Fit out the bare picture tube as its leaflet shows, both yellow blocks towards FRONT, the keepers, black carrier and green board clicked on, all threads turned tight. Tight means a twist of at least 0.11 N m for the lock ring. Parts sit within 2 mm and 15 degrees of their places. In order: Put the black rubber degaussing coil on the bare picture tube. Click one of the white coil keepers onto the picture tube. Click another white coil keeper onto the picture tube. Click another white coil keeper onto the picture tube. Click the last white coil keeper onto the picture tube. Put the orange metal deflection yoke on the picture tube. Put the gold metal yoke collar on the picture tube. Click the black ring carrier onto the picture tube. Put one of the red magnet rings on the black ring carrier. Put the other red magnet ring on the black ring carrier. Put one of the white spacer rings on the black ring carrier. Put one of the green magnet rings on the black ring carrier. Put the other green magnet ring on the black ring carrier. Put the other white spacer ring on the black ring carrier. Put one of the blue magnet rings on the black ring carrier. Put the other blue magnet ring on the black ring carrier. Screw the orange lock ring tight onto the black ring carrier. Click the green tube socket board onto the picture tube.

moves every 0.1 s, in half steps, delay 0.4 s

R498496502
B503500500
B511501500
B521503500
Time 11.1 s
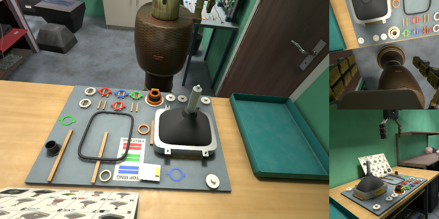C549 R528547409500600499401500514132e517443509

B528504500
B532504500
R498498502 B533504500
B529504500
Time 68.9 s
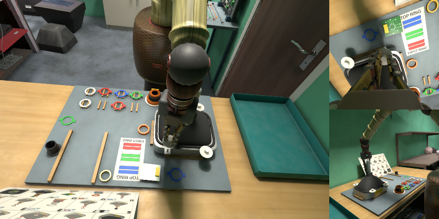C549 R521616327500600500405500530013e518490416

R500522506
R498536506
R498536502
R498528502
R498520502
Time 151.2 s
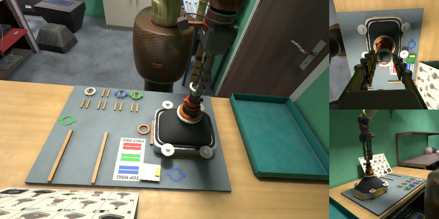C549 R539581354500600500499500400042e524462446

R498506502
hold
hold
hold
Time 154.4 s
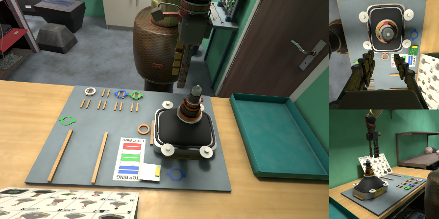C549 R520579359500600500499500400050e517458451

R439568554
R445570557
R449572561
R454572565
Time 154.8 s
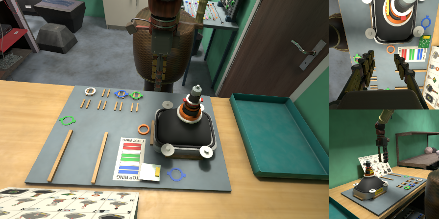C549 R505593368500600500499500400050e511460452

R458572567
R462572568
R466572570
R472570572
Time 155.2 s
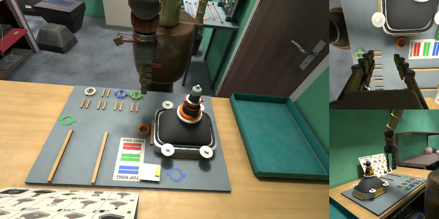C549 R494609380500600500499500400050e506463451

R476568572
R484558563
R489546553
R494530538
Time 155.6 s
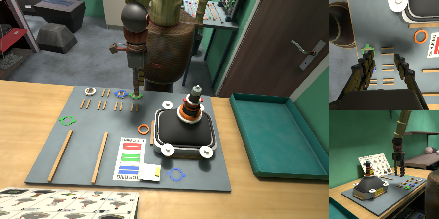C549 R487625395500600500499500400050e500467449

R498518528
R499506512
hold
R500498502
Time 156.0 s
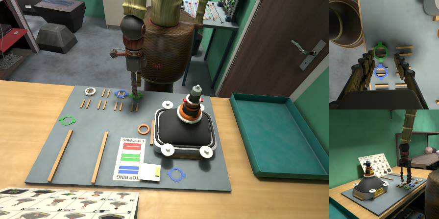C549 R484636406500600500499500400050e497472447

hold
hold
hold
hold
R502496502
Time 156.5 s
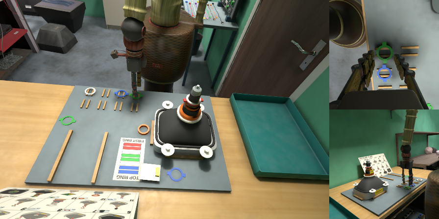C549 R484638408500600500499500400050e496472447

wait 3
R500510500
R500524498
R500532500
R500532500
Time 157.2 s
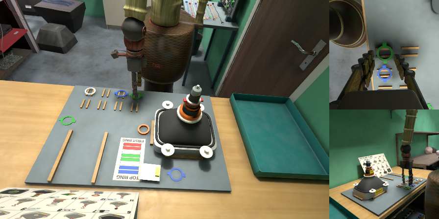C549 R485637408500600500499500400050e497472447

R500526502
R500516504
R500504502498500500500
R500500502
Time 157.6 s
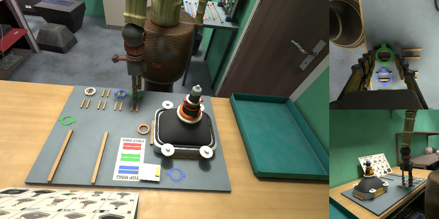C549 R485644407500600501499501400050e495477443

hold
R500500502500500500484
hold
hold
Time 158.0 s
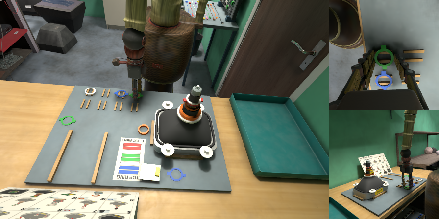C549 R485646407500600500499500400050e495478441

hold
hold
hold
hold
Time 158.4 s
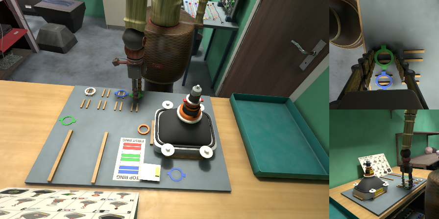C549 R485646407500600501499501400050e495478441

hold
hold
hold
hold
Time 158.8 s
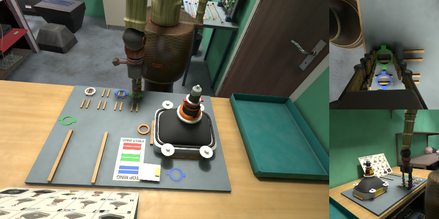C549 R485646407500600500499500400042e495478441

hold
R500486502
R502470502
R506446498500498500500
R512428493500496500500
R519412481
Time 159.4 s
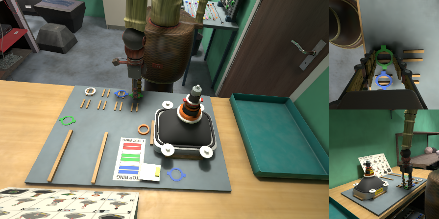C549 R485645407500600500499500400042e495478442

R528404472500498498500
R538402464500496498500
R544404457
R547408453502498500500
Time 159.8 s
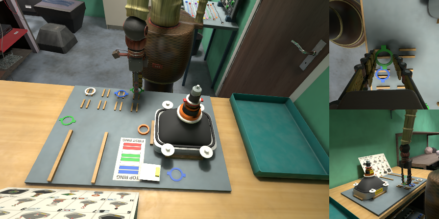C549 R487632405499600500500500400042e500468450

R549412449502498498500
R553416447500496498500
R555416447500496498500
R555418445
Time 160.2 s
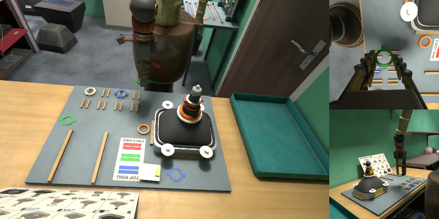C549 R496612396499600500502500400042e507459459

R557422443500498498500
R559428440500496498500
R561430438
R563434438500498500500
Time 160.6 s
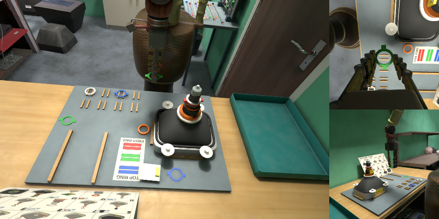C549 R508594385500600500505500400042e512455463

R564436436498496500500
R564446436
R563456438500498498500
R553474447500496498500
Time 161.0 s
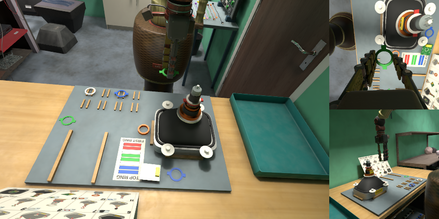C549 R521580371499600501507501400042e517454460

R544492457
R527516474498498498500
R513532487498498498500
R504536498
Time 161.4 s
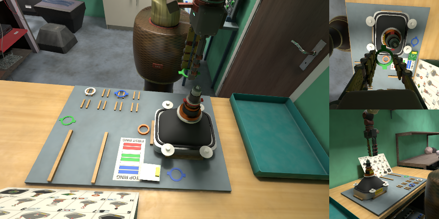C549 R535571358499600501509501400042e522457452

R500528502
R498514504
hold
hold
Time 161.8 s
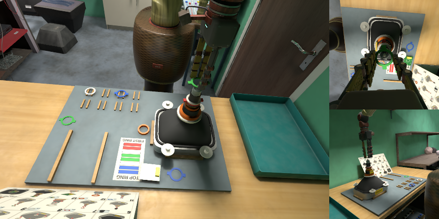C549 R539577354500600500511500401042e524460447

hold
hold
hold
R496496502
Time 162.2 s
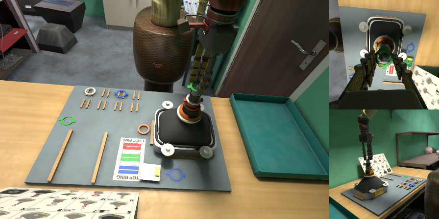C549 R539579354500600500511500401042e524461447

R496496502
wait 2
R498508502
R498520502
R498524502
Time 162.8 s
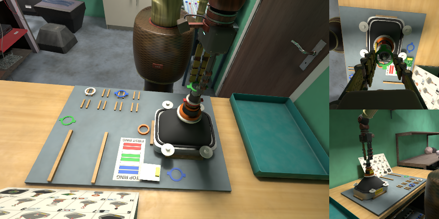C549 R539579354500600500511500401042e524461447

R498518502
R498512502
R498510502
R498506502
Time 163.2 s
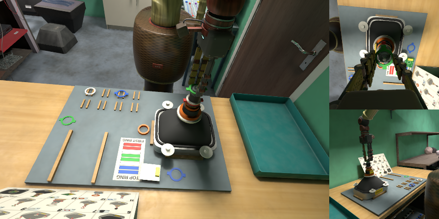C549 R539583354500600500511500401042e524462445

hold
hold
R500490504
R500482504
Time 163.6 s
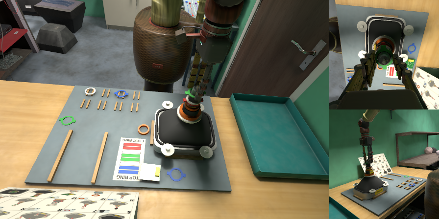C549 R539585354500600500511500401042e525463444

R498482504
hold
R498494502
hold
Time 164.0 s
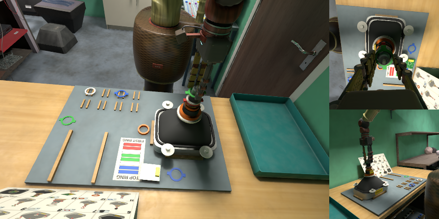C549 R539584354500600500511500401042e525463445

hold
hold
R498500502
R498504502
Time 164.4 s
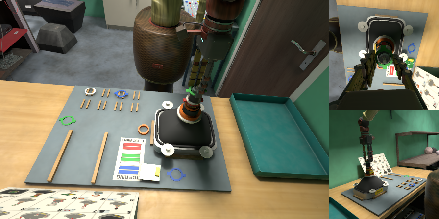C549 R539583354500600500511500401042e525462445

R498510502
R498512502
hold
hold
hold
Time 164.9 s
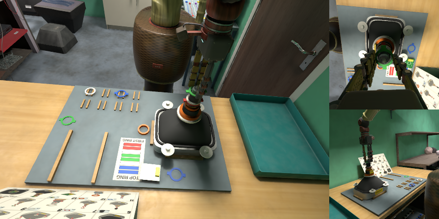C549 R539584354500600500511500401042e525463444

hold
hold
R498506502
R498516502
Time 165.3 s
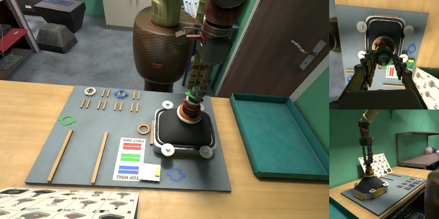C549 R539586354500600500511500401042e525463444

R498522502
R498520502
R498514502
R498508502500500500510
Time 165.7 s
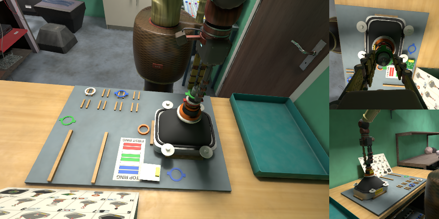C549 R539588353500600500511500401042e525464443

R498502502500500500508
hold
hold
hold
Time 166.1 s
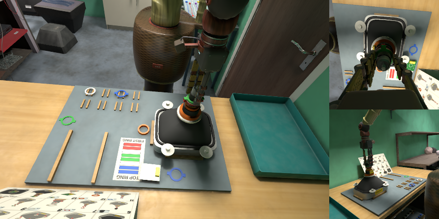C549 R539592353500600500511500401042e525466442

hold
hold
hold
R498482504
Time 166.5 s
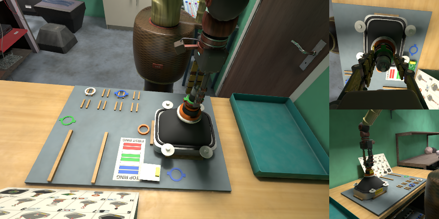C549 R539592353500600500511500401050e525466441

R498466504
R498444502
R496432502
R490422501
R480422499500502500500
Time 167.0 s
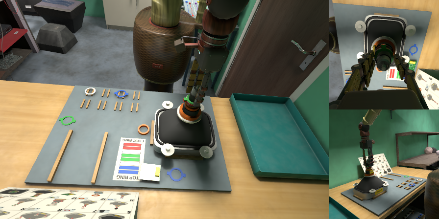C549 R539589354500600500511500401050e525464443

R462436498500504500500
R444458497500504500500
R422482495500504500500
R406502495500504500500
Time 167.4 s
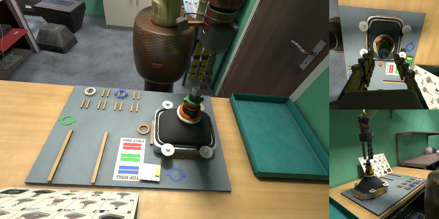C549 R537574353500600500510500401050e523460448

R398520498500504500500
R398530500500504500500
R400540502
R402544504500504502500
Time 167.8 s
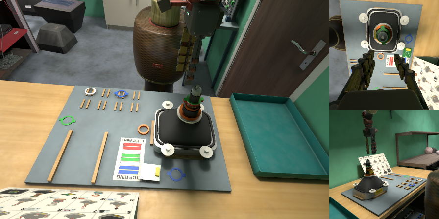C549 R522570352500600500507500400050e517459449

R402548506500504502500
R404552506498504502500
R406554507
R406556509500504502500
